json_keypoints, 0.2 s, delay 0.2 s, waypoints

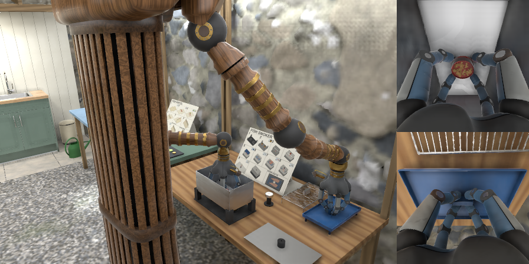R 655 -476 49, 0 0 -100, 63 -77 0, 21, tips 0 -19 180, 20 -1 180, 0 21 180, -20 0 180. L 367 -39 85, -1 0 -100, -77 -63 1, 66, tips 0 43 178, 43 0 179, 0 -43 179, -42 0 179. Base. Camera -583 -957 862, 62 72 -32, 75 -66 -4
{"right": {"points": [654.6, -475.3, 169.0, 642.0, -459.8, 49.0, 667.6, -491.2, 49.1], "thumb": [0.0, -19.4, 180.2], "index": [20.2, -0.6, 179.8], "middle": [0.0, 20.7, 179.9], "ring": [-20.4, 0.3, 180.0]}, "left": {"points": [367.7, -39.0, 205.3, 333.6, -66.6, 85.6, 400.4, -11.8, 85.1], "thumb": [0.0, 43.1, 178.3], "index": [42.7, -0.3, 179.2], "middle": [-0.1, -42.9, 178.9], "ring": [-42.3, -0.1, 179.0]}, "base": [0.0, 0.0, 0.000]}

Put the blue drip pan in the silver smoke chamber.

{"right": {"points": [654.9, -477.1, 168.2, 648.3, -469.1, 48.3, 661.0, -484.6, 48.2], "thumb": [0.0, -8.0, 171.6], "index": [3.9, 0.0, 169.1], "middle": [1.0, 4.0, 169.3], "ring": [-4.1, -0.7, 169.3]}, "left": {"points": [367.9, -38.5, 205.6, 333.4, -66.0, 85.8, 401.1, -11.7, 85.3], "thumb": [0.0, 43.2, 178.3], "index": [42.5, -0.3, 179.3], "middle": [-0.1, -43.7, 178.1], "ring": [-41.7, -0.1, 178.1]}, "base": [0.2, 0.1, 0.001]}
